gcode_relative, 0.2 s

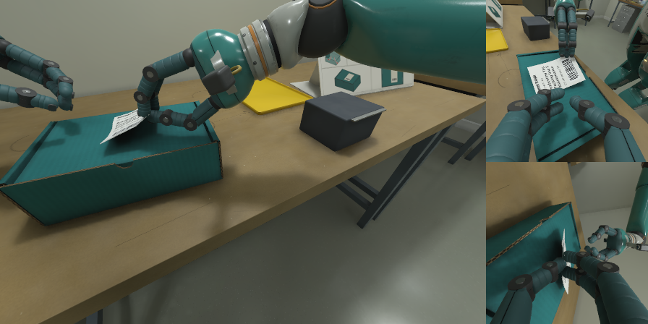R 440 129 124, -5 91 -42, 5 42 91, 0, tips 0 -10 146, 12 2 145, -12 -1 142. L 450 269 135, -13 -82 -56, -99 9 10, 7, tips 0 12 145, 12 -11 147, -12 -12 147. Base. Head 0 40. Camera 193 0 235, 77 0 -64, 0 -100 0

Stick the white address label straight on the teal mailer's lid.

T1 G91 G1 X-1.5 Y-1.1 Z-1.3 A0.2 B-1.2 C0.1 S0.0
T2 G91 G1 X0.0 Y0.0 Z0.0 A0.0 B0.0 C0.0 S6.9
